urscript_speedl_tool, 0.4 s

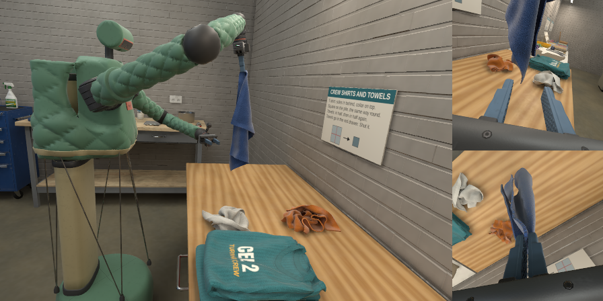R 76 -64 1368, 20 98 3, 21 -7 98, 4. L -46 356 1578, 47 4 -88, -88 0 -47, 40. Base. Camera 1387, 2 24 97, 100 -7 0

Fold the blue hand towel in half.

speedl(in_tool([0.000, 0.000, 0.000, 0.00, 0.00, 0.00]), a=5) # right
rq_move(241) # right
speedl(in_tool([0.000, 0.000, 0.000, 0.00, 0.00, 0.00]), a=5) # left
rq_move(162) # left
set_base([0.000, 0.000, 0.000])
